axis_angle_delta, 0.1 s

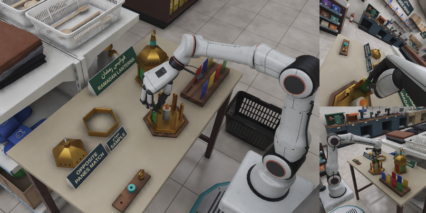R 585 50 131, 2 5 -100, 52 85 6, 2, tips 21 54 176, 34 77 178, 9 78 177, -14 61 79, -31 59 72. Base. Camera 155 743 1059, 34 -57 -75, -83 -56 5

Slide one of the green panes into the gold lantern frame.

position: 0.0 0.0 0.1; rotation: -0.49 -0.86 0.10 0.1; gripper: 0.6; thumb: 0.0 -0.1 0.0; index: 0.0 0.3 0.0; middle: 0.0 0.3 0.0; ring: 0.0 0.0 0.0; little: 0.1 0.0 0.1
base: 0.0 0.0 0.0
